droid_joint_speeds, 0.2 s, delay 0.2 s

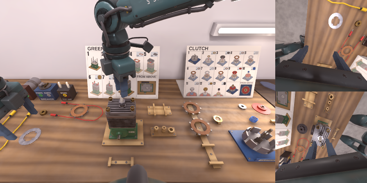R joints 132 -1 -120 84 -42 71 124, 423 52 255, 1 0 -100, -86 -51 -1, 30. L joints 120 83 -112 123 -83 95 -51, 346 361 185, 0 0 -100, 100 -1 0, 84. Torso joints 369. Base. Head 0 40. Camera 115 0 506, 77 0 -64, 0 -100 0

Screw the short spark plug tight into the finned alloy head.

[0.29, 0.57, -0.18, 0.87, -0.09, -0.26, 0.07, 0.73, -0.01, 0.00, -0.01, -0.01, -0.01, -0.01, -0.01, 0.24, 0.002, 0.000, 0.000, 0.00, 0.00, 0.00]
